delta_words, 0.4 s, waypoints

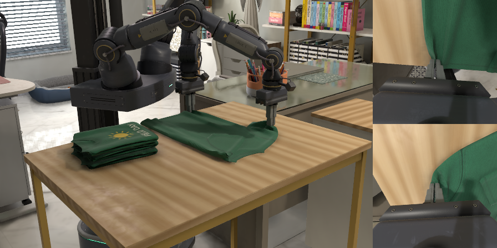R 281 495 1455, 0 100 0, -80 0 -61, 2. L 1 510 1690, 0 100 0, -80 0 -60, 4. Base. Camera 531, -1 32 95, 100 3 0

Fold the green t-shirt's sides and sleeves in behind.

R left 15 up 31 near 11 tipaway 1 close 2 L left 5 up 11 near 4 tipright 1 open 1 B500500500
